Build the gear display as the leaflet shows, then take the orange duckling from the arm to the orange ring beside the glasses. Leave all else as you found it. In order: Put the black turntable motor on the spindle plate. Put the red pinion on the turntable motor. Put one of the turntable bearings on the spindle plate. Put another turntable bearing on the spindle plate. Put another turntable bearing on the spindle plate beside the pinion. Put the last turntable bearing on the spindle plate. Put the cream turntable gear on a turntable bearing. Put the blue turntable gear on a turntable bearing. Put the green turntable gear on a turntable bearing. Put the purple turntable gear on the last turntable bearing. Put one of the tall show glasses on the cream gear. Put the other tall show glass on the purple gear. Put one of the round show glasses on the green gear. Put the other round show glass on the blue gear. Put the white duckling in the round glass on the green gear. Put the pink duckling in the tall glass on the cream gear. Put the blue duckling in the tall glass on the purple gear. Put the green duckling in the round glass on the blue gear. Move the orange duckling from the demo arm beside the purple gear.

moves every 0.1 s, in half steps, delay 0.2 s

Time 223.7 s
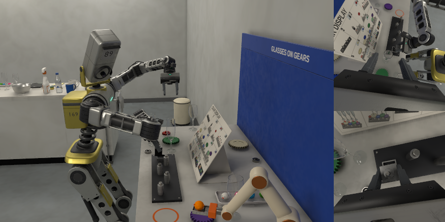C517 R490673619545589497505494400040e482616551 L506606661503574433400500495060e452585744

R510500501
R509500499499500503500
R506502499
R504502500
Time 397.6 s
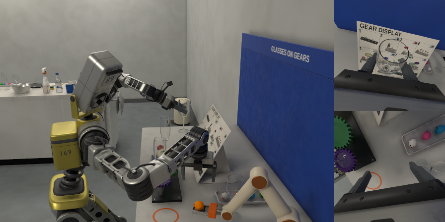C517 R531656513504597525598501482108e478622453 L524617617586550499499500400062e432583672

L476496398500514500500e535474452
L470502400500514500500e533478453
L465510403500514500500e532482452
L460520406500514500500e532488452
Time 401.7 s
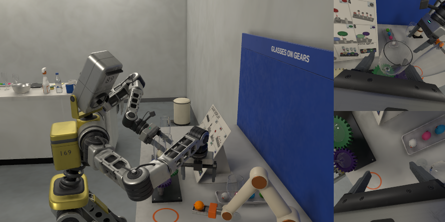C517 R531656513504597525598501482108e478622453 L502639556582550471466500406079e459583639

hold
hold
hold
hold
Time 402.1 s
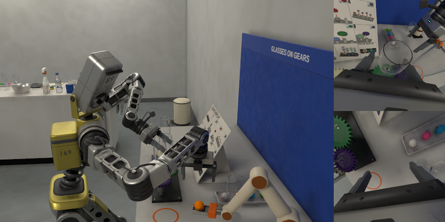C517 R531656513504597525598501482108e478622453 L502639556582550471466500406079e459583639

hold
L499498498
L498498497
L499500494
L499500494
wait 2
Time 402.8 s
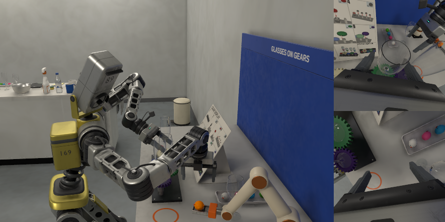C517 R531656513504597525598501482108e478622453 L502639555582550471466500406079e459583638

L500500500500500500497
hold
L500500500500500500497
hold
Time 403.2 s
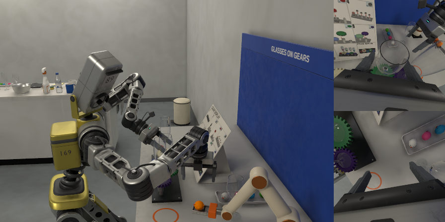C517 R531656513504597525598501482108e478622453 L502639555582550471466500406076e459583637

L500500500500500500497
hold
L500500500500500500497
hold
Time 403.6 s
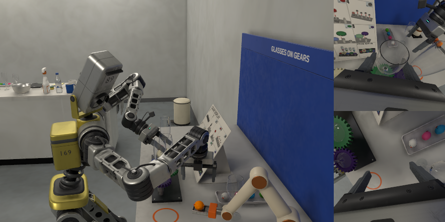C517 R531656513504597525598501482108e478622453 L502639555582550471466500406070e459583637

L500500500500500500497
hold
L500500500500500500497
hold
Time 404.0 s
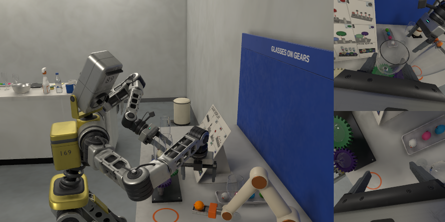C517 R531656513504597525598501482108e478622453 L502639555582550471466500406064e459583637

L500500500500500500497
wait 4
L500498500
L501494502
L501492502
L501494502498500501500
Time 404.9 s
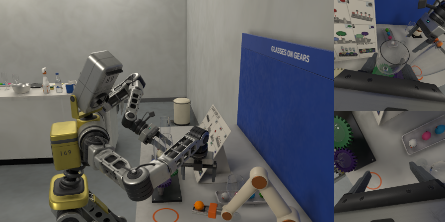C517 R531656513504597525598501482108e478622453 L502639555581550471466500406062e459583638

L501496502497500502500
L501498502495500503500
L501500502
L501500502497500502500
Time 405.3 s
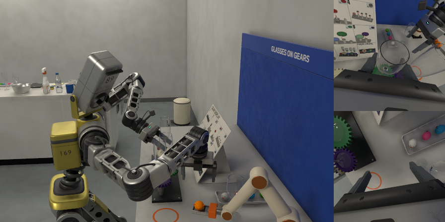C517 R531656513504597525598501482108e478622453 L502638556581550470466498406062e458583639

hold
hold
hold
hold
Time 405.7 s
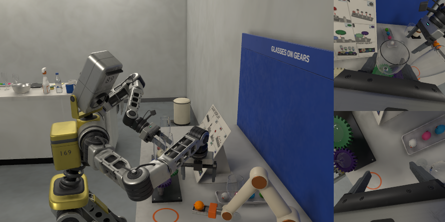C517 R531656513504597525598501482108e478622453 L502638556580551469466495406062e458583640

L500502500
L500506500
L500508500
L500508500
L500506500
L500504500
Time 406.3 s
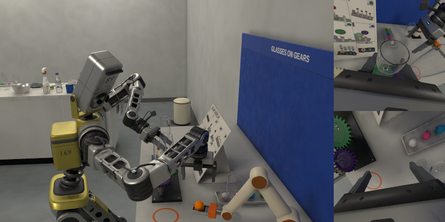C517 R531656513504597525598501482108e478622453 L502639556580551469466495406062e459584640

hold
L500500500500500500500
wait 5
L500500500501500502517
hold
hold
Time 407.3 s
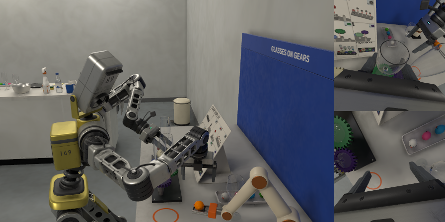C517 R531656513504597525598501482108e478622453 L502639556580551469466495406062e459584640

hold
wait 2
R506488494502504499482 L498490501502500499500
R512474489505508497500 L495478503503500498500
R521456481510512497500 L489462504504500495500
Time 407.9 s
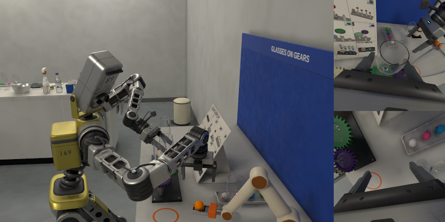C517 R531656513504597525598501482102e478622453 L502639556580551469466496406079e459584640

R533444474512516498500 L482450508504500495500
R544442468514520497500 L476442511503500498500e465462515
R554448465513522495500 L476440518e458462524
R566462462515522494500 L479446535e454474545
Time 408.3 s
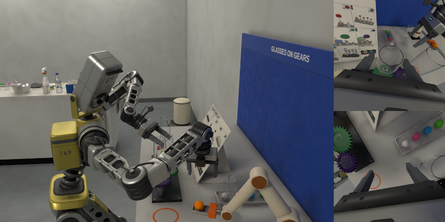C517 R537645508509594532596500472090e478620453 L499630557582550470466499406079e453577642

R575480462515522494500 L483452556500502500500e450488566
R576498463512522493500 L488458576e440504585
R569508467509520492500 L492464590e432518594
R553512476509514495500 L493472596e424528597
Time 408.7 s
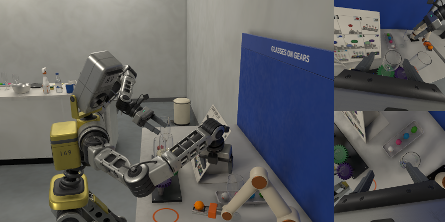C517 R552638500519590540590501456090e481619455 L495618567581550470466500406079e442574656

R535510485505508497500 L492478599501502502500e420538590
R518506495501504497500 L493490601e417552584
R506502499 L494500602e415562574
L495512600e415568565
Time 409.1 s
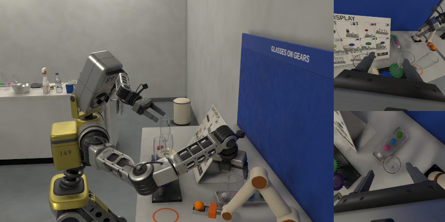C517 R562640495525587543586501448090e483620457 L493612588581550469465500407079e424583676

L497520599e417570552
L505532594
L517544582
L531554563
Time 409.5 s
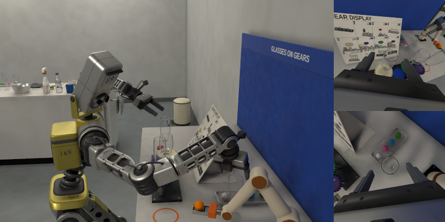C517 R562640495526587542585500448090e483620457 L492616610581550469464500407079e406599688

L541556543502498499500
L538546527
L528530512499496498500
L514514504
